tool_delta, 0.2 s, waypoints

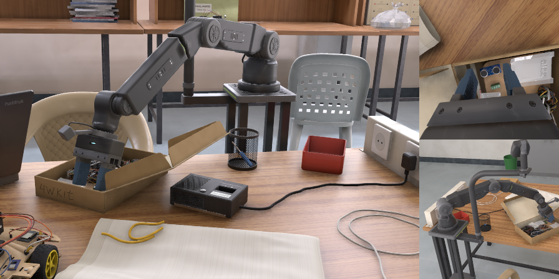R -251 451 1062, -19 91 -38, -89 0 45, 52. Camera 1249, 1 31 95, 100 -3 0

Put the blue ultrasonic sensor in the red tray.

R499501516500500500500
